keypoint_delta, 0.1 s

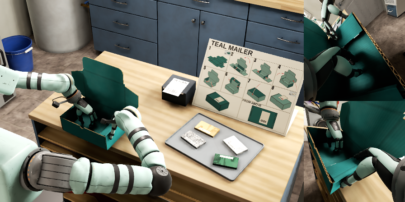R -179 1115 1247, -40 91 11, 6 -9 99, 81, tips 12 -8 104, 18 83 106, 5 87 105. L -297 1162 1333, -5 100 1, -95 -5 29, 25, tips 13 -21 105, 18 -58 105, 3 -58 105. Base. Camera 1178, -1 62 79, 100 2 0

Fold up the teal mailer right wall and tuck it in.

R494510516513494477516519468t500502500i500502500m497497500 L501510500489499503502502499t500500499i501486502m501500501
